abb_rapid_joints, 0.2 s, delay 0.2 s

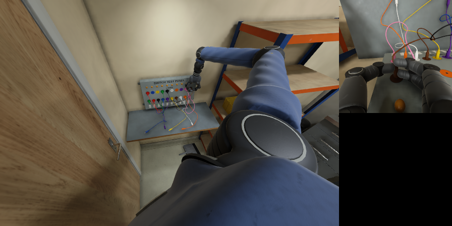R joints 92 83 -105 77 -72 4 36, 624 -873 254, 11 1 -99, 64 76 8, 0, tips 0 -13 158, 15 4 160, -15 15 161. Torso joints 919. Base. Head -44 46. Camera 103 -60 915, 50 -48 -72, -70 -72 0
MoveAbsJ [92.0,82.5,-104.6,77.0,-71.6,3.9,35.5], vmax, fine, tool0;
g_MoveTo 0.4;
Set_thumb [0.0,-13.1,157.6];
Set_index [15.2,4.5,159.5];
Set_middle [-15.2,15.2,161.3];
Set_torso [918.6];
Set_base [0.0,0.0,0.0];
Set_head [-44.2,46.3];

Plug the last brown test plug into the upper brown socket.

MoveAbsJ [91.7,82.5,-104.2,76.9,-71.6,3.9,35.5], vmax, fine, tool0;
g_MoveTo 0.0;
Set_thumb [0.0,5.5,145.5];
Set_index [15.2,-10.8,149.5];
Set_middle [-15.2,-3.3,150.2];
Set_base [-0.1,0.1,0.0];
